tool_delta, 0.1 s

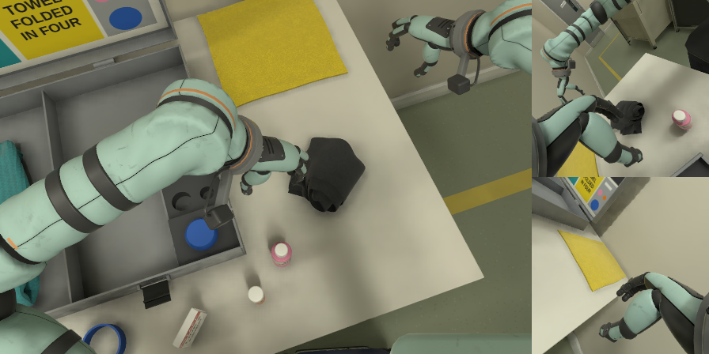R 214 560 438, -11 99 13, -61 -17 77, 51, tips 12 7 105, 18 71 105, 3 71 105. L -15 515 196, -15 99 -3, -93 -15 -34, 56, tips 13 -5 104, 18 -74 106, 3 -74 105. Base. Camera 666, -4 93 37, 100 5 0

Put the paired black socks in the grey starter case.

R500500500500500500499t500500500i500500500m500500500 L500477502493498515506t500503500i500496500m500496500 B500500500
